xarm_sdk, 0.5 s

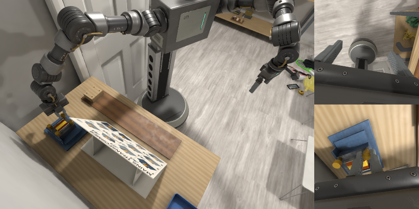R 149 -826 99, 0 0 -100, -23 97 0, 19. L 611 70 279, 0 0 -100, 0 -100 0, 110. Base. Camera 785 -710 901, -45 36 -82, 54 84 7
right.set_servo_cartesian([149.1, -826.0, 99.2, -179.7, 0.2, -166.5])
right.set_gripper_position(143)
left.set_servo_cartesian([611.3, 70.1, 279.2, -180.0, 0.0, 0.0])
left.set_gripper_position(850)
base.move(0.0, 0.0, 0.0)

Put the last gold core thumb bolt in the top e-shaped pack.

right.set_servo_cartesian([149.0, -825.0, 97.8, -180.2, 0.0, -216.5])
right.set_gripper_position(3)
left.set_servo_cartesian([611.2, 70.3, 279.2, -180.0, 0.0, 0.0])
base.move(-0.1, 0.0, 0.0)
